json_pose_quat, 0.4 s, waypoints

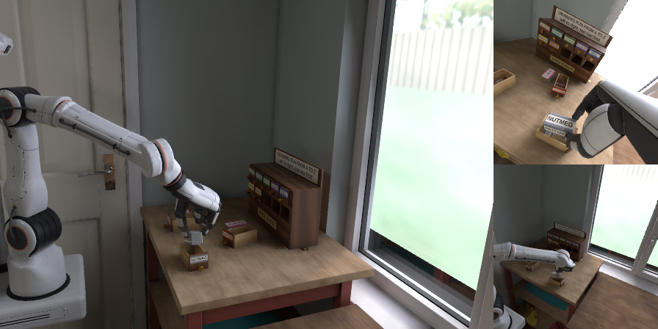R 500 -164 114, -1 19 -98, 100 5 0, 17, tips 21 39 176, 22 91 177, 10 63 89, -14 60 80, -31 59 73. Base. Camera 192 -1229 600, 39 89 -25, 92 -39 3
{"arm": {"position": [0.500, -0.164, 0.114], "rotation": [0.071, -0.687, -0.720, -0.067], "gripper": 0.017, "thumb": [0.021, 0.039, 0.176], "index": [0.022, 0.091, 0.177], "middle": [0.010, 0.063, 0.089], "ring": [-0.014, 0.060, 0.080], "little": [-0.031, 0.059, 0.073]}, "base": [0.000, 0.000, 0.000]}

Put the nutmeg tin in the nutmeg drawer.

{"arm": {"position": [0.499, -0.164, 0.075], "rotation": [0.070, -0.689, -0.718, -0.067], "gripper": 0.002, "thumb": [0.022, 0.052, 0.173], "index": [0.023, 0.080, 0.174], "ring": [-0.014, 0.060, 0.079], "little": [-0.030, 0.059, 0.073]}}
